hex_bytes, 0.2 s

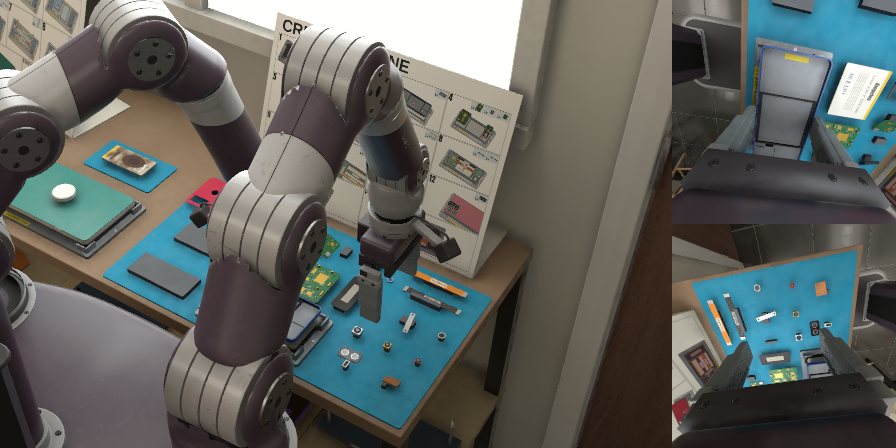R 82 968 933, 0 100 1, -52 1 -85, 94. L -97 1022 963, 0 100 0, 54 0 84, 75. Base. Camera 1066, 1 67 74, 100 -1 0

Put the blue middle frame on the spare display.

8008008008008008000007F77FB8048008008003CB800800800
